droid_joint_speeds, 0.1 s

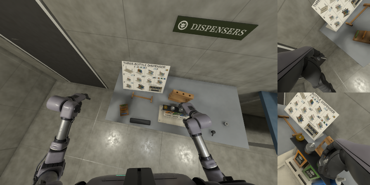R joints -27 26 122 16 -55 11, 349 -350 158, 1 0 -100, 100 7 1, 24, tips 14 27 124, 22 65 125, 5 67 126, -12 41 57, -27 39 52. L joints -6 35 122 29 -88 -2, 394 405 240, -22 22 -95, -92 26 28, 96, tips 15 12 123, 26 -105 124, 5 -106 125, -16 -106 122, -40 -102 103. Torso joints 729. Base. Camera 216 -1 917, 36 -1 -93, -3 -100 0

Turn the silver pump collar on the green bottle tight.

[0.08, -0.33, -0.02, -0.58, -0.24, 0.48, 0.90, 0.000, 0.000, 0.000, 0.000, 0.000, 0.000, 0.000, 0.000, 0.000, 0.000, 0.000, 0.000, 0.000, 0.000, 0.000, 0.00, -0.01, 0.00, 0.00, 0.00, 0.00, 0.00, 0.000, 0.000, 0.000, 0.000, 0.000, 0.000, 0.000, 0.000, 0.000, 0.000, 0.000, 0.000, 0.000, 0.000, 0.000, 0.000, 0.000, 0.000, 0.00]
